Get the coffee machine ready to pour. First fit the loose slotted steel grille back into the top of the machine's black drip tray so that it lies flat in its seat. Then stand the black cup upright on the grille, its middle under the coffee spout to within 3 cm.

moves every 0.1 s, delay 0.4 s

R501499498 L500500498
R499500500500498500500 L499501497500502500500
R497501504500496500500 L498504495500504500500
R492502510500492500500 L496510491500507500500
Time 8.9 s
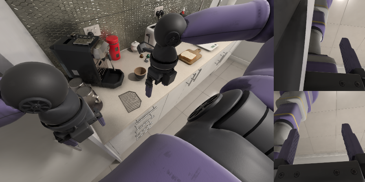C551 R517572307500600500576500565068e572517298 L468574272500600500577500564068e421533243

R487504516501487500500 L493517487500512500500
R484505521501483500500 L491521485500516500500
R482505523500482500500 L491522484500517500500
R481506523500482501500 L492522483500517500500
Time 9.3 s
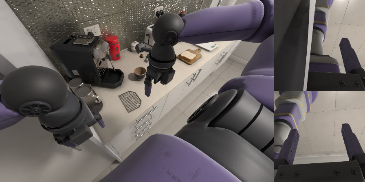C551 R516572309500600499573500568068e571518299 L468575271500600500579500561068e420533243

R481506523501481501500 L492523483500517500500
R482505524501481501500 L491523483500517500500
R482505524501481501500 L491523483500518500500
R482506523501481501500 L492522484500517500500
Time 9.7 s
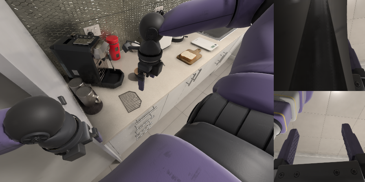C551 R509575319501600499554501584068e562512304 L464585265500600500592500540068e417539237

R482506524501482500500 L492521485500516500500
R482505524501482500500 L493516487500513500500
R483505522501482501500 L495510491500508500500
R487504517501486501500 L498505495500504500500
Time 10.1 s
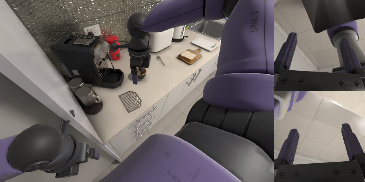C551 R501578331500600499527501596068e550510309 L460596258500600500599500514068e414545229

R491502511502491500500 L500502497
R495500505502495500500
hold
hold
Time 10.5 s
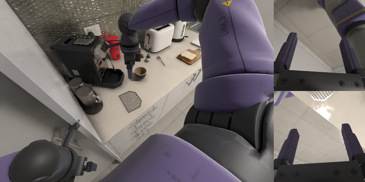C551 R493581341500600499501501600068e539512313 L458602254500600500600500497068e413548223

hold
R500499499500500500500
hold
L500500498
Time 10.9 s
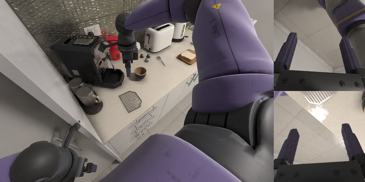C551 R491582344500600500495500600068e535513314 L458602254500600500600500497068e412548222

L500499497
hold
hold
hold
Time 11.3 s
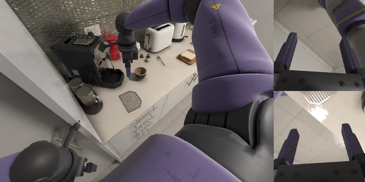C551 R491582344500600500495500600068e535514314 L458602254500600500600500497068e413548222

R501501498 L500501498
R501505498e498508501 L500505498e500508499
R500510498e498514501 L500511498e501518499
R500515498e497518501 L500516498e501524498
R500519498e497521502 L500520499e501527498
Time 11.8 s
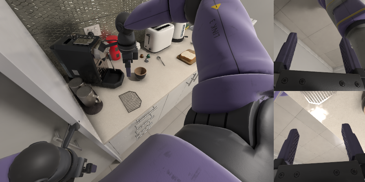C551 R491582344500600500495500600068e535514314 L458602254500600500600500497068e412548222

R500524498e497524502 L500524499e502529498
R501525498e496524502 L501525498e502529498
R501521498e497522502 L500522498e501526499
R500519498e497521501 L500519498e500524499
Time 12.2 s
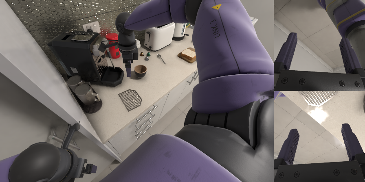C551 R492582344500600500494500600068e536513314 L458602253500600500600500497068e413549221

R500521498e497523502 L500521498e501525499
R500519498e497522502 L500521498e501524500
R500518498e497521501 L500520499e500523500
R501520498e497522502 L501520499e500524500
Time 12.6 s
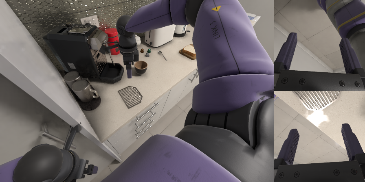C551 R492583343500600500495500600068e536513314 L458604253500600500600500497068e414552220

R501519498e497521502 L501519498e500523500
R500518498e497520502 L500519498e500523500
R500519498e497521502 L500519498e500524500
R500519498e497522502 L500519499e500524500
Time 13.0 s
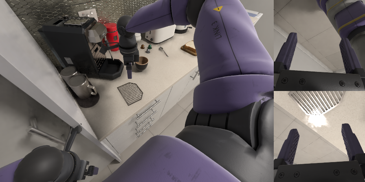C551 R493583343500600500495500600068e537513314 L459604252500600500600500497068e414554219

R500519498e497521502 L500520499e500524500
R500519498e497521502 L500520498e500524500
R501519498e497521502 L500520498e500525500
R501520498e498522502 L500521499e501526500
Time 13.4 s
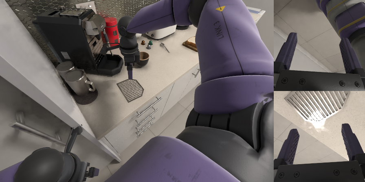C551 R493583342500600500495500600068e537513314 L460604252500600500600500497068e415556218

R500519498e498521502 L500519499e501526500
R500514498e498519501 L500515499e500523502
R500509498e499514501 L501510498e500518502
Le501511500
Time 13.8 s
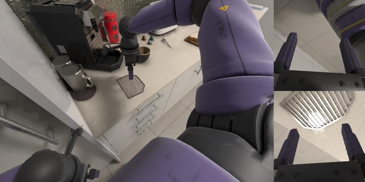C551 R494583341500600500494500600068e538513313 L460604251500600500600500497068e416558217

hold
hold
hold
hold
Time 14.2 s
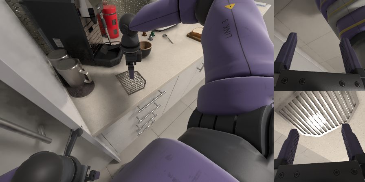C552 R495581340500600500495500600068e540513312 L461602250500600500600500497068e417560216

R500503498
R501508498 L500500499
R501514499
R500519500
R500521499
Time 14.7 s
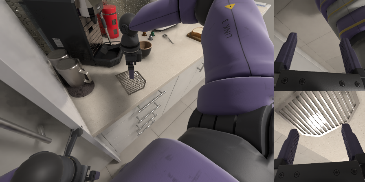C551 R495581340500600500495500600068e540513313 L461602250500600500600500497068e417561216

R501519499
R501514498
R500508498
R500504498
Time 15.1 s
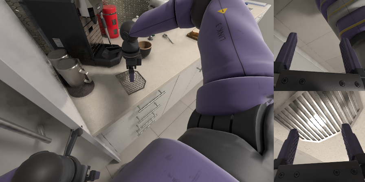C551 R495587340500600500495500600068e538516314 L461602250500600500600500497068e417561216

R500502498
hold
hold
R504502497500502500500
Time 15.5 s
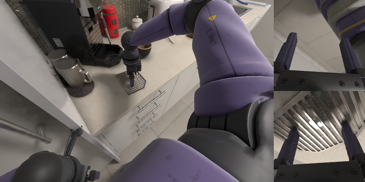C551 R495594340500600500495500600068e537519315 L461602250500600500600500497068e417561216

R509502496500505500500
R517502495501511500500
R524503494501515500500
R528503493500517500500
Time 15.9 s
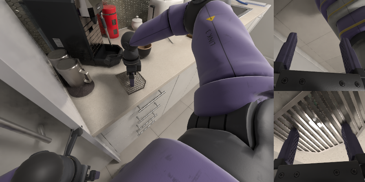C551 R495594341500600500495500600068e537519315 L461602250500600500600500497068e417561217

R530503493500518500500
R530503493500519499500
R529503493500518499500
R528503493500517499500
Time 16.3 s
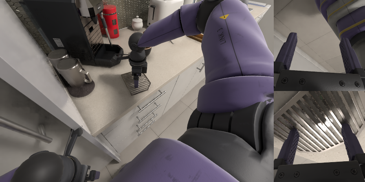C551 R502594339500600500513500599068e543518314 L461602250500600500600500497068e417561217

R526503493500517500500
R520503494500513500500
R514503495500508499500
hold
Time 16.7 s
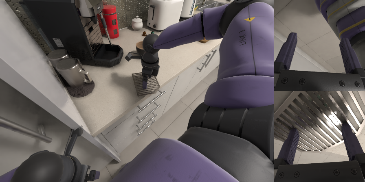C551 R514594337499600500539500592068e555519310 L461602250500600500600500497068e417561217

hold
hold
R505503495
R508503492
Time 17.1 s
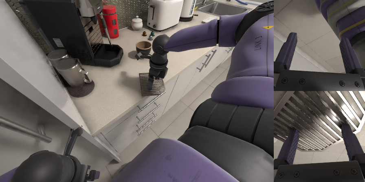C551 R521594335499600500554500584068e563522306 L461602250500600500600500497068e417561217

R508504491
R507504492
R505504494
R504504496
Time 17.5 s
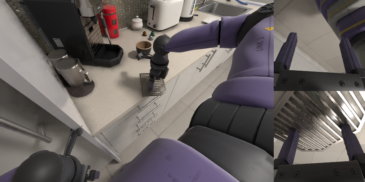C551 R522594334500600500554500584068e564523306 L461602250500600500600500497068e417561217

hold
hold
R503500497
R503495497
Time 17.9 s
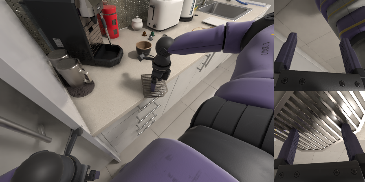C551 R523594332499600500554500584068e568525304 L461602250500600500600500497068e417561217

R502487497500501500500
R502482497500502502460
R503486497499505506460
R504494496497508510460
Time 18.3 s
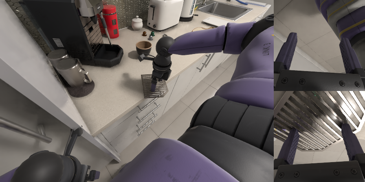C551 R524594332500600500554500584068e568526303 L461602250500600500600500497068e417561217

R504499494496510512460
R505501494496512512470
R505500495496512512500
R504500496496511513500
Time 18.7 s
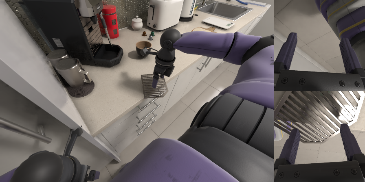C551 R524588332493600499558505581057e572534300 L461602250500600500600500497068e417561216

R505500496496511513500
R505500496496512512500
R504499496496512512500
R504499497496511513500
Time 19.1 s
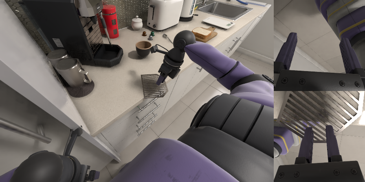C551 R526588330473596495568523569020e575554292 L461602250500600500600500497068e417561216

R504499497496511513500
R504499497496511513500
R504499497496511513500
R504499497496511513500
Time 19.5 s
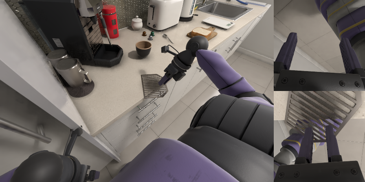C551 R528588329454589496573541554020e575562285 L461602250500600500600500497068e417561216

R505499497496511513500
R505499498496511512500
R504498498495511512500
R505498498495512513500
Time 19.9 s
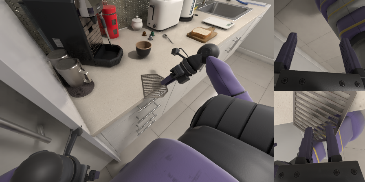C551 R530588329434575501570561537020e574570276 L461602250500600500600500497068e417561216

R505499498496512513500
R505499498496511513500
R505498498496511513500
R505498498496511513500
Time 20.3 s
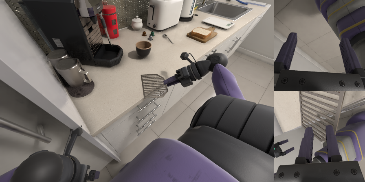C551 R532588328423563508563574522020e573574272 L461602250500600500600500497068e417561216

R506498498496511513500
R506498499497511512500
R506499499497511513500
R505501498497510513500
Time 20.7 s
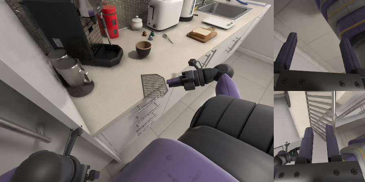C551 R534587328414547519549587507020e570578266 L461602250500600500600500497068e417561217

R503505499499507514500
R502508499502505515500
R502512499504503515500
R500514499505501514500
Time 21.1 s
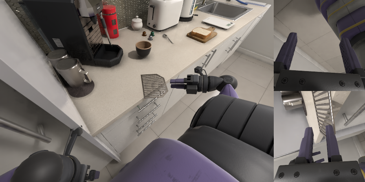C551 R537587328410531532531595495020e566582260 L461602250500600500600500497068e417561217

R499511499504500510500
R499506498503500506500
R500503498
hold
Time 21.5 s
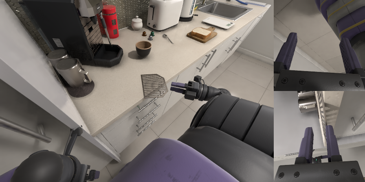C551 R538592328408509538508600497020e560586259 L461602250500600500600500497068e417561217

R500499499
hold
hold
hold
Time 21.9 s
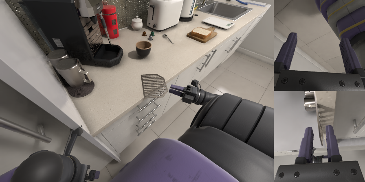C551 R538595328408500539500600500020e557587260 L461602250500600500600500497068e417561217

R500499498
hold
R500499498
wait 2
R499499499500500500494
R497499500
R493498502
R490498503
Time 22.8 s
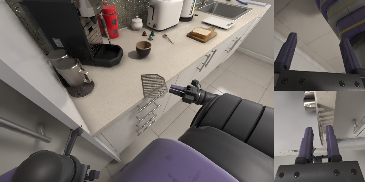C551 R538595328408500539500600500020e557587260 L461602250500600500600500497068e417561217

R489499503
R489499503
R492499502
R495499500
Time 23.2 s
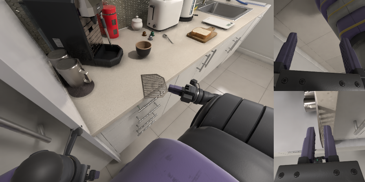C551 R536594329408500539500600500014e556588260 L461602250500600500600500497068e417561217

R498499499
hold
R500499499500500500486
hold
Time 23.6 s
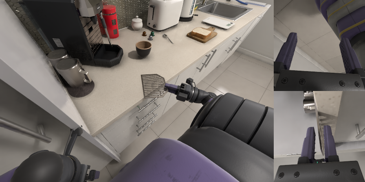C551 R532594331408500539500600500014e554588261 L461602250500600500600500497068e417561217

hold
hold
hold
hold
R500492499
